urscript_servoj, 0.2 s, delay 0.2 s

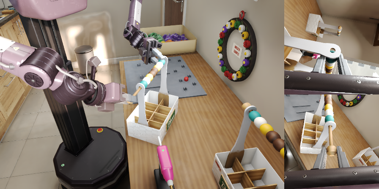R joints 67 62 -92 88 -30 30 13, 545 -189 268, 23 77 -59, 88 9 46, 23. L joints 30 55 -88 107 41 -9 -38, 509 98 269, 86 -49 -15, 17 1 98, 27. Torso joints 887. Base. Camera 874 -604 656, -46 68 -57, 85 53 -5
servoj([1.1704, 1.0863, -1.6071, 1.5317, -0.5194, 0.5285, 0.2238]) # right
rq_move(201) # right
servoj([0.5235, 0.9539, -1.5440, 1.8744, 0.7225, -0.1542, -0.6547]) # left
rq_move(193) # left
set_torso([0.887])
set_base([0.000, 0.000, 0.0000])

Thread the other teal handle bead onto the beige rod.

servoj([1.1564, 1.0664, -1.5922, 1.5687, -0.5072, 0.4789, 0.2517]) # right
rq_move(224) # right
rq_move(201) # left
set_base([0.000, 0.000, 0.0002])
